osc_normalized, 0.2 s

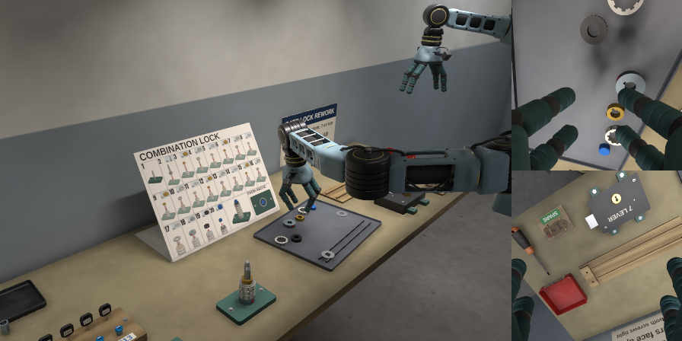R 471 -198 379, 0 0 -100, 44 90 0, 112, tips 19 -66 131, 19 66 131, -19 66 131, -19 -66 131. L 553 289 91, -6 -17 -98, 93 34 -12, 34, tips 18 25 131, 19 -25 131, -19 -25 131, -19 25 131. Base. Camera -143 1153 660, 66 -64 -39, -69 -72 2

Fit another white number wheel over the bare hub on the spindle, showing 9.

[0.000, -0.002, 0.000, 0.000, 0.000, 0.000, -1.00, 0.000, 0.000, 0.000, 0.000, 0.000, 0.000, 0.000, 0.000, 0.000, 0.000, 0.000, 0.000, 0.105, -0.284, -0.072, -0.041, 0.016, -0.091, 0.39, 0.000, 0.000, 0.000, 0.000, 0.000, 0.000, 0.000, 0.000, 0.000, 0.000, 0.000, 0.000, 0.000, 0.000, 0.000]
